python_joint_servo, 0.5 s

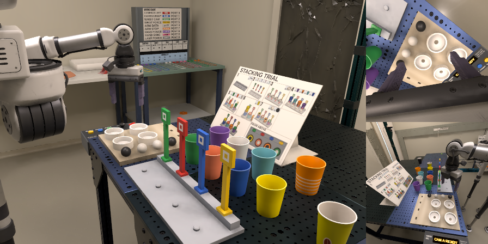R joints -103 99 75 116 74 99 119, 544 291 200, 0 -1 -100, -72 70 -1, 92. Torso joints 607. Base. Camera 214 -676 492, 47 81 -35, 87 -49 1
arm.servo_j([-1.798, 1.735, 1.305, 2.018, 1.294, 1.734, 2.075])
arm.gripper.move(0.092)
torso.move(0.607)
base.move(0.000, 0.000, 0.000)

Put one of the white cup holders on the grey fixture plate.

arm.servo_j([-1.859, 1.599, 1.444, 2.044, 1.487, 1.668, 2.468])
